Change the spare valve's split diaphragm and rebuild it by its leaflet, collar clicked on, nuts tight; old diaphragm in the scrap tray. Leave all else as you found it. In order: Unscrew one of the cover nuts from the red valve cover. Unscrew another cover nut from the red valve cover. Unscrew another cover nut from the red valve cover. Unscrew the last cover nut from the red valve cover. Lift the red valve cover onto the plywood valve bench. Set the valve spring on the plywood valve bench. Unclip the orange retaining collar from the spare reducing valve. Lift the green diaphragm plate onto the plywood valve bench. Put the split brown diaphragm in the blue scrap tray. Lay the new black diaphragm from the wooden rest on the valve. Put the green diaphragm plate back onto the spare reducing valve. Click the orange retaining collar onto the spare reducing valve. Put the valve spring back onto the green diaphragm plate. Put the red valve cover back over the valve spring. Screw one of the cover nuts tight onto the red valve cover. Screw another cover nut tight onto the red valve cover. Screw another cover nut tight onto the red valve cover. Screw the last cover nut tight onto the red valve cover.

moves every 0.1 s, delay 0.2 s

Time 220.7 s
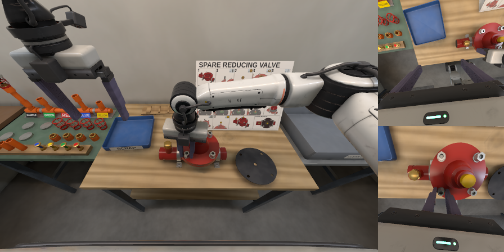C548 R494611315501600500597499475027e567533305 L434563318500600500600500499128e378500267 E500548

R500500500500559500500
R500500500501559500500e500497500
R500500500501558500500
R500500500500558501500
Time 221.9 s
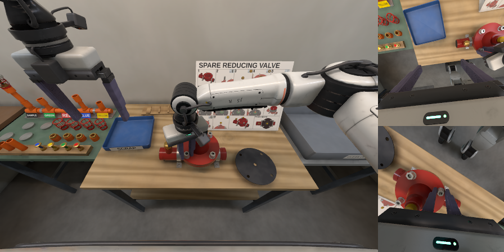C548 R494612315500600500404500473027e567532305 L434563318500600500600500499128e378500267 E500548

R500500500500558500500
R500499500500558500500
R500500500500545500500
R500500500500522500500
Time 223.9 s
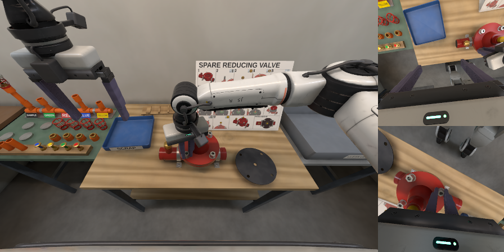C548 R494611315500600500409500459018e567532305 L434563318500600500600500499128e378500267 E500548

R499500500500442500500
R499500500500441500500
R499500500500441500500
R498500499500442500500
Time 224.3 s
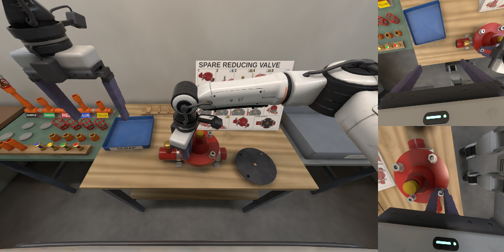C548 R494611315500600500473500404018e568532305 L434563318500600500600500499128e378500267 E500548

R498500499500442500500
R498500499500441500500
R499500499500441500500
R499500499500442500500e500499500
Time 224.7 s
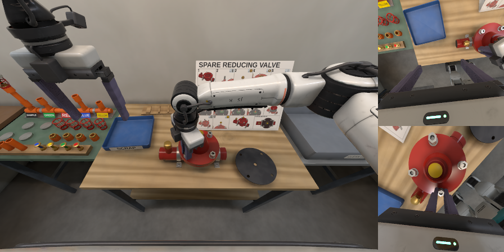C548 R494611315500600500557500418018e568533305 L434563318500600500600500499128e378500267 E500548

R499500498500442500500
R499500498500441500500
R499500498500441500500
R499500498500441500500
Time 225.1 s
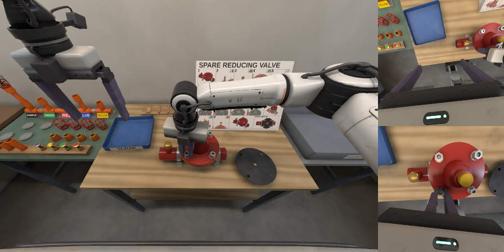C548 R494611315500600500600500490018e567533305 L434563318500600500600500499128e378500267 E500548

R500500498500442500500
R500500498500442500500
R500500498500445500500
R500500499500465500500
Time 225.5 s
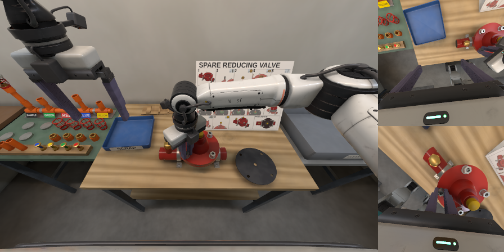C548 R494611315500600500578500562018e567533305 L434563318500600500600500499128e378500267 E500548

hold
hold
hold
R500500499500500500510
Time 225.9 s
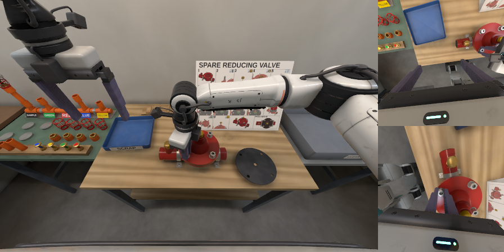C548 R494611315500600500537500593018e567534305 L434563318500600500600500499128e378500267 E500548

R500500499500500500509
hold
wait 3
R500500500500513500500e499496500
R500500500500536500500
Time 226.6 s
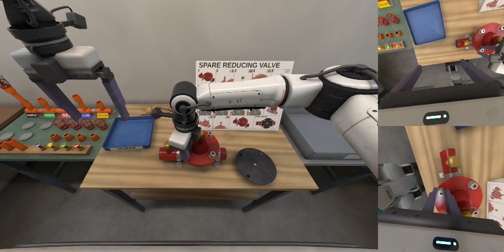C548 R494611315500600500537500593027e567534305 L434563318500600500600500499128e378500268 E500548

R500500500500552500500
R500500500500558500500
R500500501500559500500
R500500500500558500500
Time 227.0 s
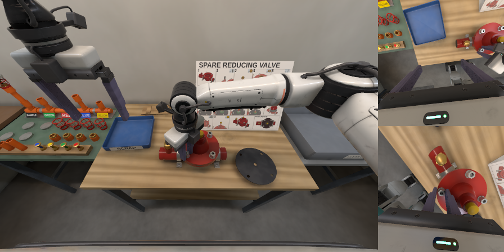C548 R494611315500600500566500575027e567533305 L434563318500600500600500499128e378500267 E500548

R500500500500558500500
R500500500500558500500
R500500500500558500500e500498500
R500500500500558500500
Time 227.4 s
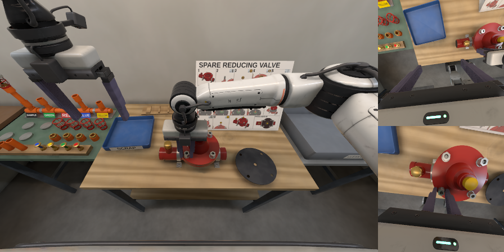C548 R494611315501600500599499487027e567533305 L434563318500600500600500499128e378500267 E500548

R500500500501558500500
R500500500501559500500
R500500500500559501500
R500500500500558501500e500497500
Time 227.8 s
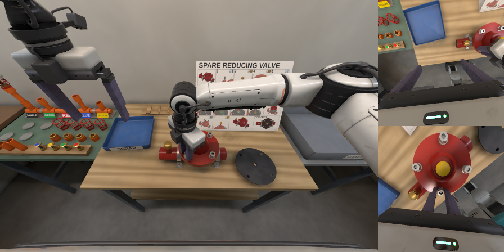C548 R494611315501600500554500416027e567533305 L434563318500600500600500499128e378500268 E500548

R500500500500558500500
R500500500500558500500
R500501500500558500500
R500500500500558500500
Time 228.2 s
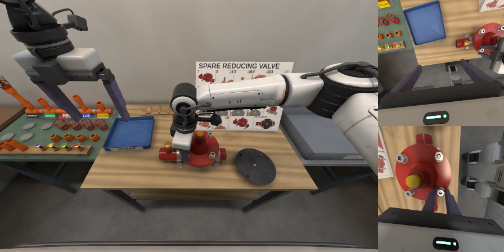C548 R494612315500600500469500405027e567533305 L434564318500600500600500499128e378500268 E500548

R500500500500558500500e498497500
R500500500500558500500
R500499500500558500500
R500499500500559500500
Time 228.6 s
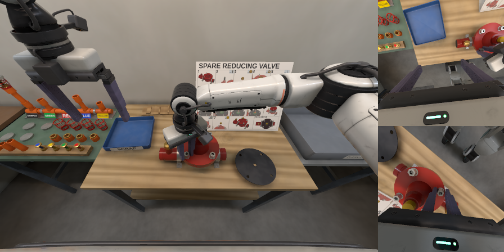C548 R494612315500600500408500462027e567532305 L434564318500600500600500499128e378500268 E500548

R500500500500559500500
R500500500500558500500
R500500500500545500500e498497500
R500500500500522500500
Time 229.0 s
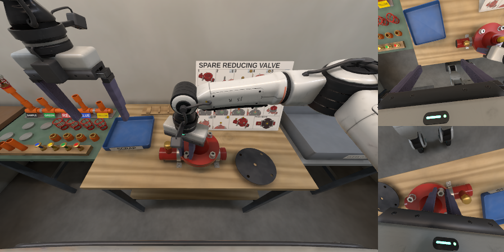C548 R494611315500600500407500537027e567531305 L434563318500600500600500499128e378500268 E500548

R500500500
hold
hold
R500500500500500500473
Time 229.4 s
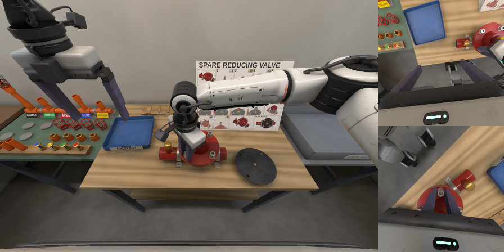C548 R494611315500600500438500578027e567530305 L434563318500600500600500499128e378500267 E500548

hold
hold
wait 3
R500500500500487500500
R500500500500464500500
